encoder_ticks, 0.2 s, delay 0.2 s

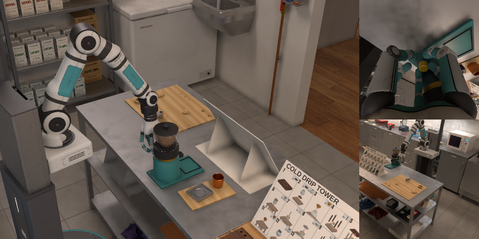R joints 15 21 127 -21 32 99, 453 -150 877, -2 -19 -98, -11 -98 19, 41, tips 0 -28 146, 26 -8 145, 19 23 146, -18 22 146, -25 -8 145. Torso joints 662. Base. Camera -558 -1546 2146, 54 65 -54, 77 -63 1
2214,2283,3494,1815,2415,3175,41,0,-28,146,26,-8,145,19,23,146,-18,22,146,-25,-8,145,662,0,0,2048

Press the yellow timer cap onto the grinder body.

2219,2303,3492,1802,2397,3184,38,0,-28,145,27,-9,145,16,22,145,-15,21,145,-25,-8,145,662,0,0,2048
